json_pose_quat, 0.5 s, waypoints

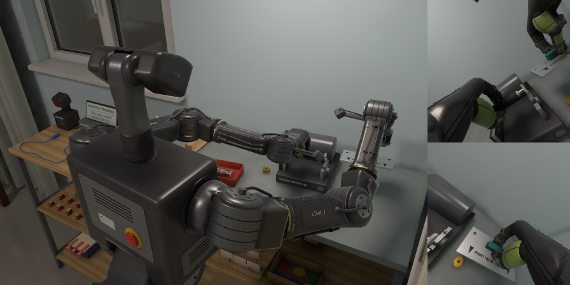R 687 -266 133, 0 0 -100, 98 18 0, 8, tips 15 35 124, 25 57 126, 9 58 125, -10 40 60, -19 35 60. L 603 -84 120, 49 10 -87, -85 -15 -50, 13, tips 15 -32 124, 23 -61 125, 5 -60 125, -10 -43 56, -20 -38 56. Base. Camera -386 -548 814, 65 56 -51, 62 -79 -6
{"right": {"position": [0.687, -0.266, 0.133], "rotation": [0.002, 0.640, 0.769, 0.000], "gripper": 0.008, "thumb": [0.015, 0.035, 0.124], "index": [0.025, 0.057, 0.126], "middle": [0.009, 0.058, 0.125], "ring": [-0.010, 0.040, 0.060], "little": [-0.019, 0.035, 0.060]}, "left": {"position": [0.603, -0.084, 0.120], "rotation": [0.200, -0.742, 0.619, -0.163], "gripper": 0.013, "thumb": [0.015, -0.032, 0.124], "index": [0.023, -0.061, 0.125], "middle": [0.005, -0.060, 0.125], "ring": [-0.010, -0.043, 0.056], "little": [-0.020, -0.038, 0.056]}, "base": [0.000, 0.000, 0.000]}

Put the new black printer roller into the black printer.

{"right": {"position": [0.687, -0.265, 0.133], "rotation": [0.003, 0.640, 0.769, -0.001], "gripper": 0.000, "thumb": [0.018, 0.064, 0.111], "index": [0.021, 0.043, 0.120], "middle": [0.006, 0.043, 0.118], "ring": [-0.010, 0.040, 0.059], "little": [-0.018, 0.036, 0.060]}, "left": {"position": [0.603, -0.094, 0.094], "rotation": [0.198, -0.741, 0.620, -0.166], "gripper": 0.000, "thumb": [0.018, -0.057, 0.114], "index": [0.021, -0.048, 0.121], "middle": [0.006, -0.047, 0.120], "little": [-0.019, -0.038, 0.057]}}
